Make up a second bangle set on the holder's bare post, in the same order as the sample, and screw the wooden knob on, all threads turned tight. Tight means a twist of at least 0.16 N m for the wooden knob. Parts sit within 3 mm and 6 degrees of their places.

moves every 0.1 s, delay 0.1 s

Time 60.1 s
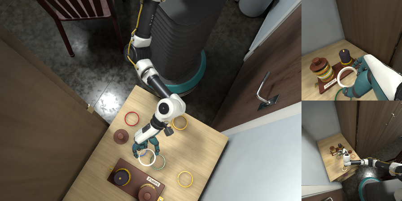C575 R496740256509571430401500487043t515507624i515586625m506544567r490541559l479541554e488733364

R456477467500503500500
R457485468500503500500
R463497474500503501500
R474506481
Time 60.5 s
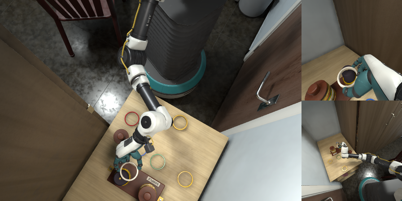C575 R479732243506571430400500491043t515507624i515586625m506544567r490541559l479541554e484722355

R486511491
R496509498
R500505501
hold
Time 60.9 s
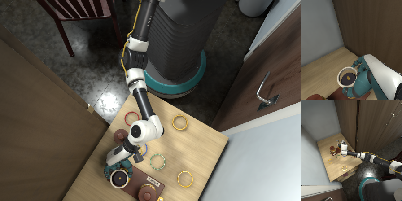C575 R472736238505571430400500493043t515507624i515586625m506544567r490541559l479541554e485720352

hold
hold
R501500502
R501502503
R501505503
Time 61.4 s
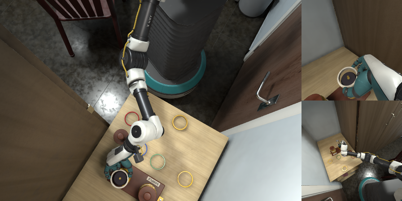C575 R472736238505571430400500493043t515507624i515586625m506544567r490541559l479541554e486721352

R501508502
R501515502
R501521502
R500525502
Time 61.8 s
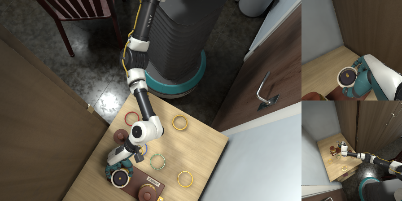C575 R472740238505571430400499493043t515507624i515586625m506544567r490541559l479541554e486722353

R500524502
R500520502
R501513502
R500505501
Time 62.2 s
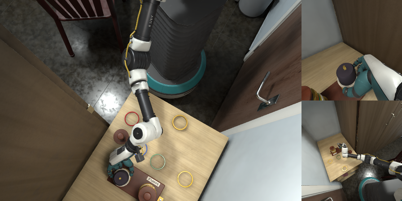C575 R472750238505571430400500493043t515507624i515586625m506544567r490541559l479541554e488724354

hold
hold
R501498502
hold
Rt500503500i500497500
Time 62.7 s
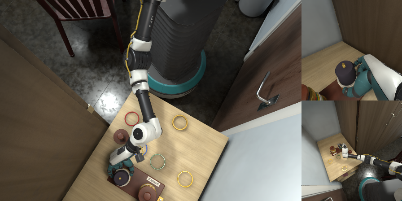C575 R472752238505571430400499493043t515507624i515586625m506544567r490541559l479541554e489725354

Rt499500500i500499500
Rt500498500i500502500
Rt500496500i500504500
Rt500492500i500509500m500500502r500500502l500499501
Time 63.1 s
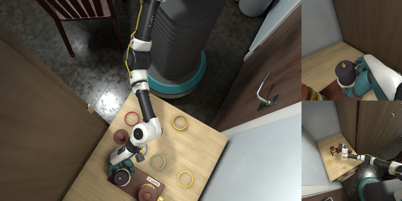C575 R472752238505571430400499493045t515505624i515587625m506544567r490541559l479541554e489725354

Rt500494500i500507500m500500504r500499503l500498503
Rm500500505r500498503
Rm500500504r500499503l501499503
R500496506m500500503l500500502
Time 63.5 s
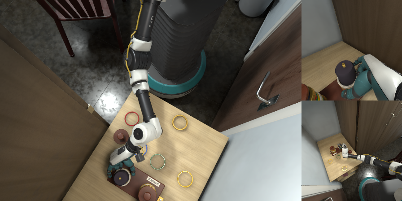C575 R472752238505571430400499493055t515499624i515595625m506543571r491540562l479539556e489725354

R499492515r500500502l500500502
R502490527500499500500
R508490538500497500500m500500501r499500502l500500501
R523494536500494499500
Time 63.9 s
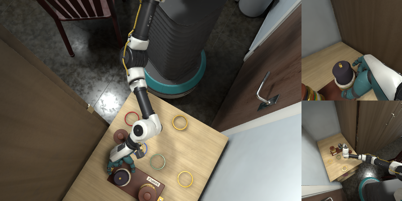C575 R472751243505571430400499493056t515499624i515595625m506543574r491540565l479539559e484726358

R539499522499491499500
R551503504500490499500
R556506492500490500500
R557505485500491500500
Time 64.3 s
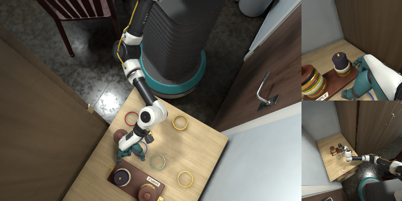C575 R485750252512571430401500483056t515499624i515595625m506543574r490540566l478539559e480730365

R555506483499491500500
R554505483499490500500
R553505484499490500500
R553505484499490499500
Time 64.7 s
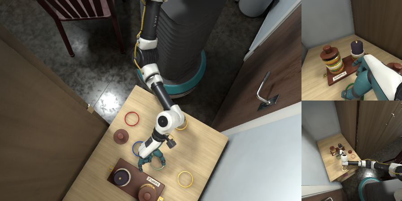C575 R506753245521570432404500471056t515499624i515595625m506543574r490540566l478539559e499734362

R554505483499491499500
R551505484499491500500
R547505485499492500500
R537508489499493500500
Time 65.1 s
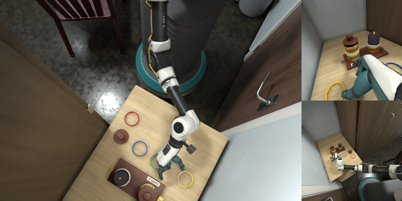C575 R527756238529570435409500459056t515499624i515595625m506543574r490540566l478539559e515732357

R525510494
R513510498
R505504500500500499500
hold
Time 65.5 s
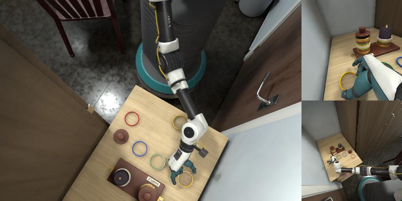C575 R538760235533570436411500454056t515499624i515595625m506543574r490540566l478539559e524729355

hold
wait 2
R499498501
hold
R499498501
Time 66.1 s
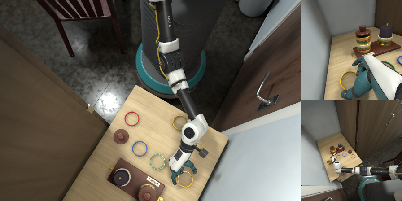C575 R538761234534569436411501454056t515499624i515595625m506543574r490540566l478539559e524728355

hold
hold
R500505502t500503500i500498500
R500512502500500501500t500507501i500494501m500500498r500501498l501501498
R501514502t500502500i500498500m500501500r500501500l501500500
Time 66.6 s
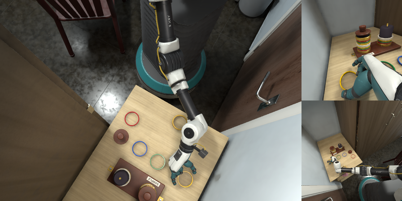C575 R538761234534569436411501454055t515499624i515595625m506543574r490540566l478539559e524728355

R501508501t500506500i500495500m500500498r500501499l500500499
R500503502t501500500i500501500m500500501r500500501l500500501
Rt500506500i500495500m500500498r500500499l500500499
R500499502t499498500i500501500m500500501r500500501l500500501
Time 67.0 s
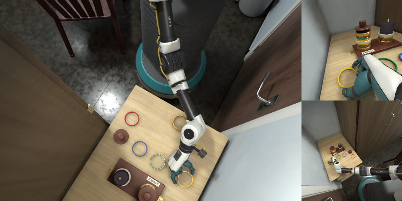C575 R538766234533570436411500454047t515505625i515590626m506544573r490541565l478539559e525728354

Rt499499500
Rt499502500i500497500m501500500r500500499l501500500
Rt499506500m500500497r500500497l501500497
Ri500495500
Rt499506500m500500497r500500497
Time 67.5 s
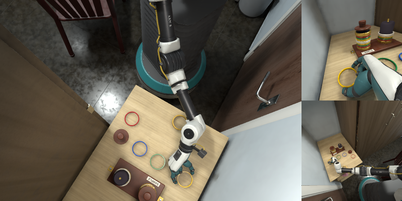C575 R538766234533570436411500454044t516506625i515588626m507544572r490540564l479539558e525728354

Ri500496500m500500497r500500497l500501498
R500496502t499505500m500500497
R500493502i500495500m500500497r500501498l500501498
R497485502r500501498
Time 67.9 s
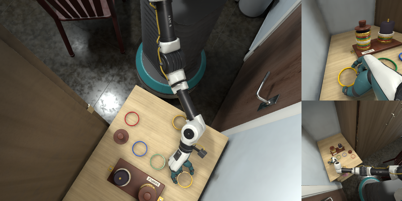C575 R538766234533570436411500454042t516509625i515587626m506544568r490540561l479540555e525728354

R492475503499501500500
R480468507499503500500
R467468511500506500500t501505500
R457469514500508500500
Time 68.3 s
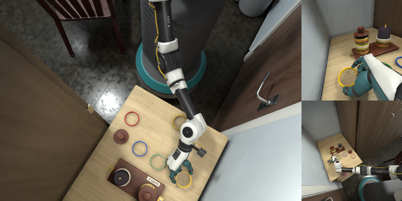C575 R535759235532569436411500455041t515509625i515586626m506544567r490541559l478540554e521730356

R453470514500509500500
R452471515500509500500
R452471514500509500500
R453471514500509500500
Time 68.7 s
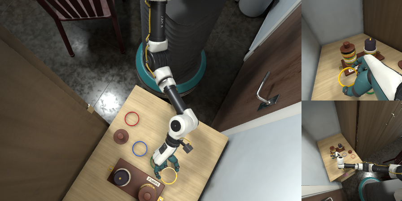C575 R517748240525569432406500465041t515509625i515586626m506544567r490541559l478540554e508732358

R453471514500510500500
R451472512500510500500
R449474508500510501500
R450478499500509501500
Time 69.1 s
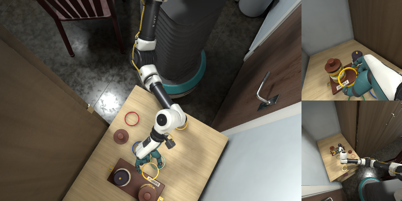C575 R499738245516569430403500477041t516509625i515586626m506544567r490541559l478540554e493730358

R450484490500509500500
R454493484500508500500
R461501482500507500500
R474508486500505500500
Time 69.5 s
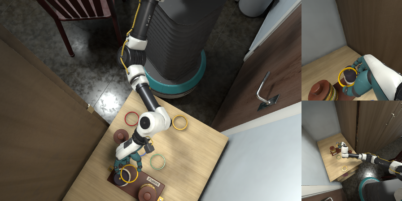C575 R479732242508569428401500489041t516509625i515586626m506544567r490541559l478540554e483723355

R486510493
R495508499
R499504501
hold
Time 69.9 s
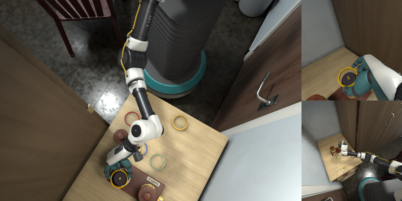C575 R472736238505570428400500493041t516509625i515586626m506544567r490541559l478540554e484721353

hold
hold
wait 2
R502497503
R503498504
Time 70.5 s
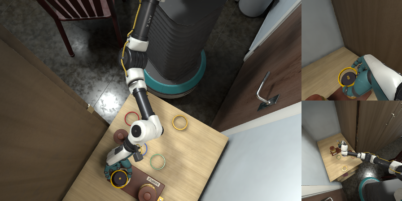C575 R472737238505569428400500493041t516509625i515586626m506544567r490541559l478540554e485721353

R503503503
R502510502
R501521502
R500528502
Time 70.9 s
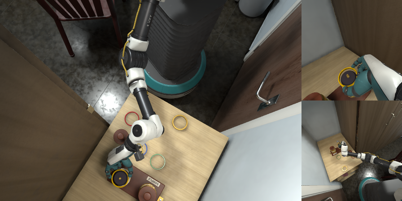C575 R472738238505569428400500493041t516509625i515586626m506544567r490541559l478540554e485722353

R500526502
R500518502
R500509502
hold
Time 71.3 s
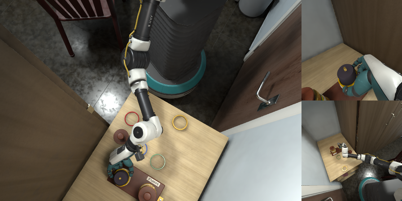C575 R472748238505569428400500493041t516509625i515586626m506544567r490541559l478540554e487724355

hold
hold
Rt501503500i500498500
Rt501500500i500499500
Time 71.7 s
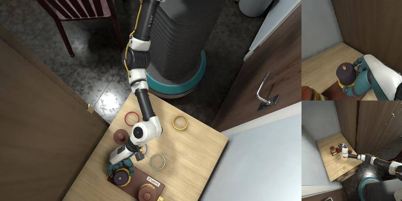C575 R472750238505569428400500493041t516509625i515586626m506544567r490541559l478540554e488725355

Rt500498500i500502500
Rt499496500i500504500
Rt499492500i500508500m500500502r500500502l500500501
Ri500506500m500500505l501499503
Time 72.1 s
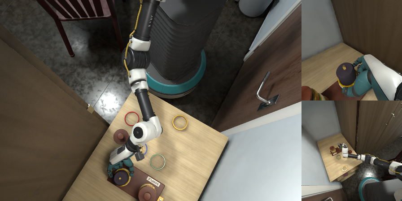C575 R472750238505569428400500493046t516506625i515590626m506544567r490541559l478540554e488725355

Rt500495500m500500506l501498503
Rr500500502l501498503
R501496506t500499500m500500503r500500502l500500502
R501493515r500500502l500500502
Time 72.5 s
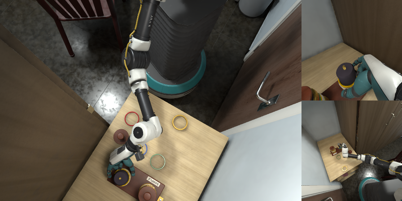C575 R472749238505569428400500493055t515500625i515594626m506544573r490541562l479538557e488725355

R507492527r500500502
R518496536r500500502l500500501
R531503539
R542509537r500499501
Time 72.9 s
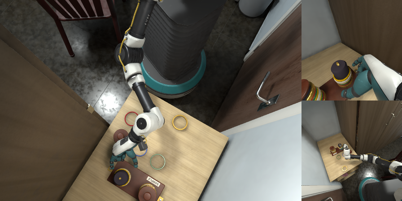C575 R476748249505569428400500493055t515499625i515594626m506543574r490541565l479539559e481727361

R549512527r500499501
R555514514
R556514500
R552515492
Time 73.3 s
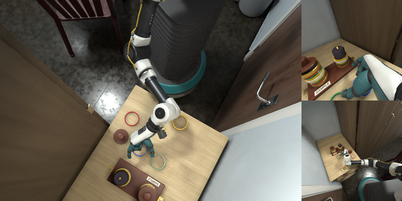C575 R495753257505569428400500493055t515499625i515594626m506543574r490540566l478539559e489736367

R541514491
R527515494500500500500
R514511497
R505506500
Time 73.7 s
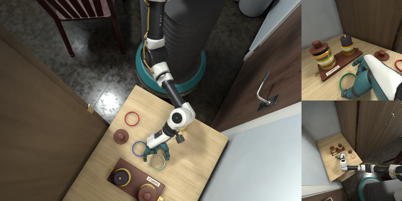C575 R509760254504570428400500494055t515499625i515594626m506543574r490540566l478539559e507738365

hold
hold
hold
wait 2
R500505501t500503500i500496500
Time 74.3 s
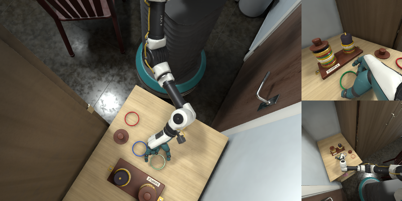C575 R510761253505570428400500493055t515499625i515594626m506543574r490540566l478539559e509738365

R500512501
R500514501
R500510501t500502500i500497500
Ri500499500
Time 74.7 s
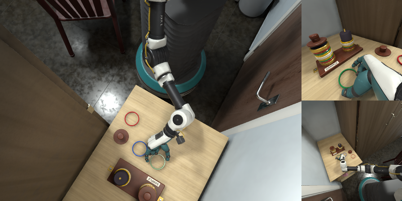C575 R510765253505570428400500493050t515502625i515591626m506543574r490540566l478539559e509739366

R500500502t500503500i500497500m500500499
Rt499505500i500495500m500500497r500500497l501501498
hold
Rt499504500i500497500m500500497r500500497l501500497
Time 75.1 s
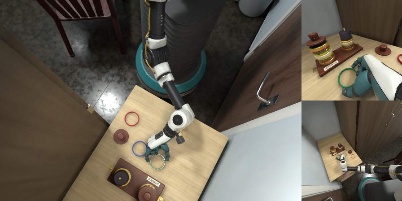C575 R510766253505569428400500493045t516505625i515587626m506544572r490540564l479539558e509739366

Rt499505500i500495500m500500497r500500497l500500498
Rm500500497l500500498
Rt499505500i500495500m500500497r500501498l500501498
Ri500495500
R500497501t499505500r500501499
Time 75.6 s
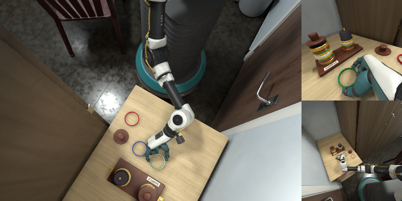C575 R510766253505570428400500493042t516507625i515585626m506544567r490540561l479540555e509739366

R500493501r499501499l500500499
R499484500
R496473499
R489463496
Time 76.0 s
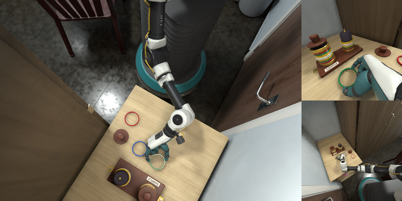C575 R509763253505570428400500493042t515507625i515585626m506544567r490541559l478540554e509739366

R479457493
R471453489
R469453488
R467455487500501500500t501505500i500495500m500501499
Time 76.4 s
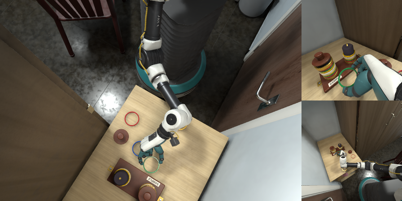C575 R501748250505570428400500493042t515507625i515585626m506544567r490541559l478540554e502735361

R464459486
R458466484
R453476483
R454488483
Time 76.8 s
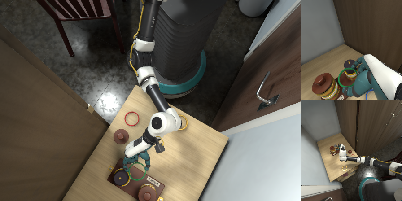C575 R486734244504570428400500494042t516508625i515585626m506545566r490541559l478540554e493727355

R459500485
R471507490
R485510496
R496508500
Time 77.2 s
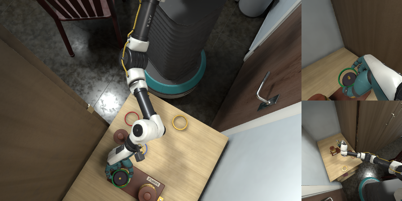C575 R472734238504570428400500494042t516508625i515585626m506545566r490541559l478540554e485720352

R500504502
R500500502
hold
hold
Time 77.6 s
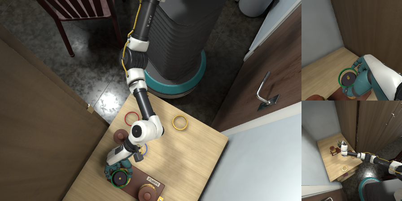C575 R471737238504570428400500494042t516508625i515585626m506545566r490541559l478540554e485721353

R501500502
R502502502
R502506502
R501509502
R500515502
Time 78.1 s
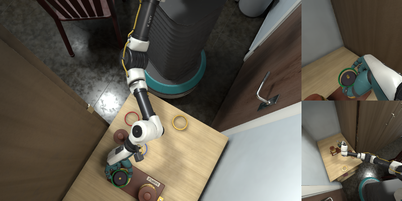C575 R472738238504570428400500494042t516508625i515585626m506545566r490541559l478540554e486721353

R500519502
R500519502
R501513501
R501506502
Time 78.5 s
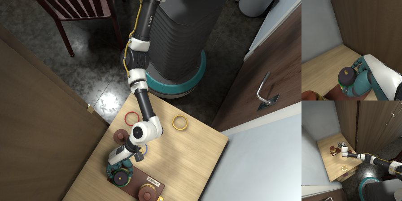C575 R472745238504570428400500494042t516508625i515585626m506545566r490541559l478540554e487723354

hold
R500498502
hold
hold
